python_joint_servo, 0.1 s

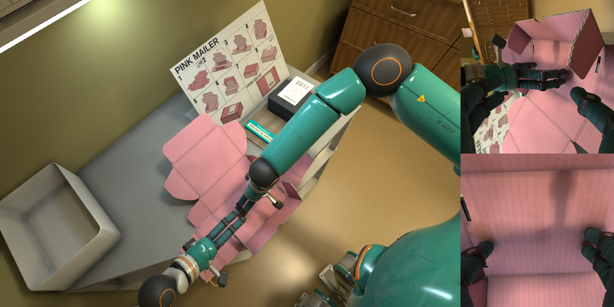R joints 140 28 -119 97 107 -48 -6, 476 40 19, 13 2 -99, -6 100 1, 105, tips 0 -61 145, 12 62 147, -12 61 147. L joints 38 63 2 119 109 -72 -52, 434 170 128, 9 -83 -55, 8 56 -82, 78, tips 0 48 145, 12 -47 146, -12 -47 147. Torso joints 387. Base. Camera 291 210 792, 40 -25 -88, -68 -73 -10
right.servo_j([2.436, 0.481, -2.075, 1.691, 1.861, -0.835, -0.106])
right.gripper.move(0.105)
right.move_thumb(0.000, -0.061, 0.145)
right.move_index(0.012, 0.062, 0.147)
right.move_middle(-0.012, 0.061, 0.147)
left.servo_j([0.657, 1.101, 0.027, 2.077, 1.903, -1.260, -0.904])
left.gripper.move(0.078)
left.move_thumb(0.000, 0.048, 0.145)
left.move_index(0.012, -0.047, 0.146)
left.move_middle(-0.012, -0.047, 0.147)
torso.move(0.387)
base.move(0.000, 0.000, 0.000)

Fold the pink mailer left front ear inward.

right.servo_j([2.423, 0.461, -2.089, 1.682, 1.847, -0.826, -0.092])
right.gripper.move(0.090)
right.move_thumb(0.000, -0.046, 0.147)
right.move_index(0.012, 0.046, 0.149)
left.servo_j([0.634, 1.085, 0.088, 1.950, 1.888, -1.285, -1.129])
left.gripper.move(0.079)
left.move_thumb(0.000, 0.049, 0.145)
